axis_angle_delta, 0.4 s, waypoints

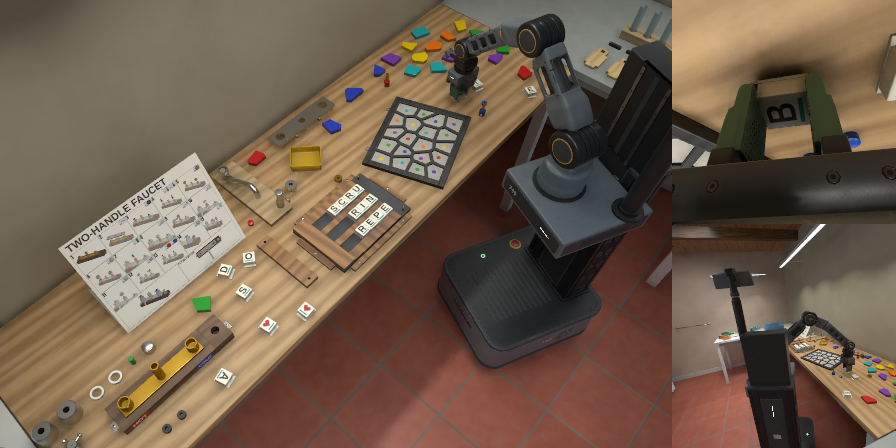R 121 -500 28, 0 0 -100, -98 -20 0, 33. Base. Camera 1080 772 1419, -20 -54 -82, -93 37 -1

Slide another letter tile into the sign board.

position: 4.3 2.5 5.9; rotation: 0.00 -0.01 -1.00 9.0; gripper: 2.2
base: 0.0 0.0 0.0
